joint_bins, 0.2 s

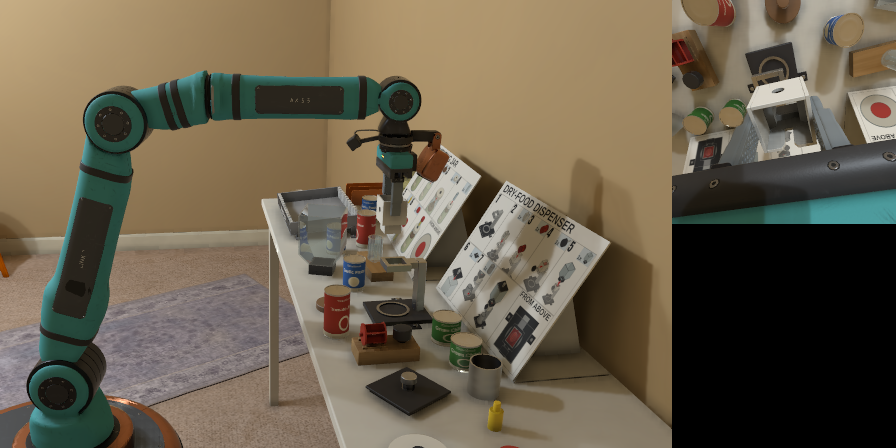R joints 31 10 79 1 91 -8, 668 -355 241, 0 1 -100, 38 92 1, 51. Camera -196 -1412 644, 54 78 -31, 83 -56 3

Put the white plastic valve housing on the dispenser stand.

130 129 132 128 123 126 96
